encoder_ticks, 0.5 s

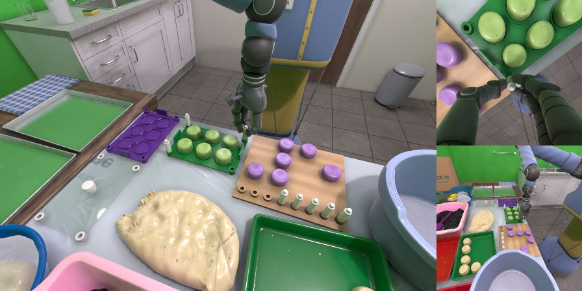R joints 111 29 -115 123 -70 9 -41, 605 -100 68, -4 -3 -100, -74 -67 5, 5, tips 0 -14 177, 15 13 178, -15 13 178. Torso joints 563. Camera 1119 -44 520, -66 -20 -72, -27 96 -2
3307,2382,735,3450,1252,2150,1580,5,0,-14,177,15,13,178,-15,13,178,563

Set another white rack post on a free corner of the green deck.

3303,2381,734,3448,1254,2145,1579,0,0,-12,176,15,10,178,-15,10,177,563
